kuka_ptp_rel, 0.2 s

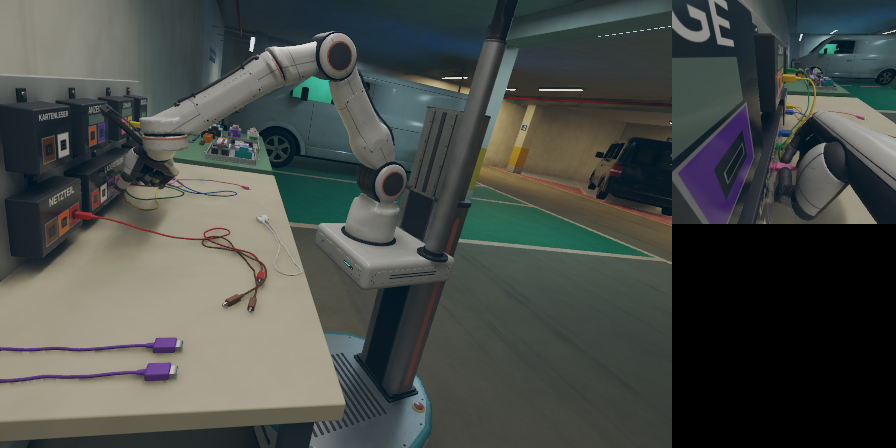R joints 2 32 96 -86 73 143, 707 -234 908, 47 -35 -81, -44 -89 13, 0, tips 21 53 153, 26 81 157, 9 63 95, -15 59 84, -31 57 76. Torso joints 448. Base. Camera 691 813 1210, -50 -81 -31, -86 47 18

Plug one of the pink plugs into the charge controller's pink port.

PTP_REL {A1 0.00, A2 -0.05, A3 0.06, A4 -0.01, A5 -0.02, A6 0.03}
GRIP(9.2)
SET_thumb({thumb_x 0.6, thumb_y -9.5, thumb_z 2.9})
SET_index({index_x -1.2, index_y 9.4, index_z 2.6})
SET_middle({middle_x 0.0, middle_y 0.6, middle_z 1.0})
SET_little({little_x -0.2, little_y 0.1, little_z 3.2})
